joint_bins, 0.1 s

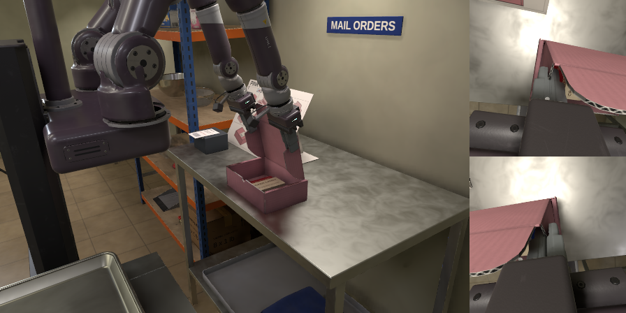R joints -10 28 44 84 0 3 10, 509 -107 190, 34 6 -94, 1 -100 -6, 5. L joints -10 44 15 105 7 -5 4, 506 109 190, 35 -5 -93, 0 -100 6, 2. Torso joints 948. Base. Camera -108 -891 560, 44 81 -37, 87 -49 -4

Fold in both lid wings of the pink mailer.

126 134 118 151 124 96 138 15 126 118 148 129 129 103 133 2 126 128 128 128
